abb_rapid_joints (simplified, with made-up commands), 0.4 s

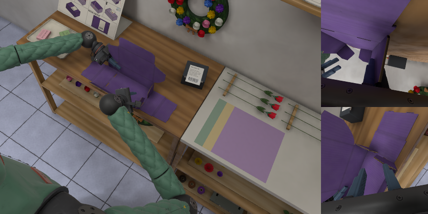R joints 32 25 -57 123 -4 -99 115, 683 -23 905, 73 -10 -68, -60 -58 -56, 37. L joints 49 42 -62 78 129 -61 94, 842 164 852, -4 -92 -39, 100 -4 0, 3. Torso joints 744. Base. Camera 83 -366 1987, 49 17 -85, 47 -88 10
T_ROB_R: MoveAbsJ [31.5,24.6,-57.3,122.5,-3.9,-98.5,114.8], v10, fine, tool0;
T_ROB_R: g_MoveTo 37.4;
T_ROB_L: MoveAbsJ [48.8,41.6,-62.1,77.9,129.2,-60.8,93.7], v10, fine, tool0;
T_ROB_L: g_MoveTo 2.5;
Set_torso [744.4];
Set_base [0.0,0.0,0.0];

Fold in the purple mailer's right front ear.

T_ROB_R: MoveAbsJ [38.4,29.9,-69.6,122.5,-15.2,-94.4,100.7], v150, fine, tool0;
T_ROB_R: g_MoveTo 33.4;
T_ROB_L: MoveAbsJ [48.8,41.6,-62.0,77.9,129.2,-60.8,93.5], v10, fine, tool0;
T_ROB_L: g_MoveTo 0.3;
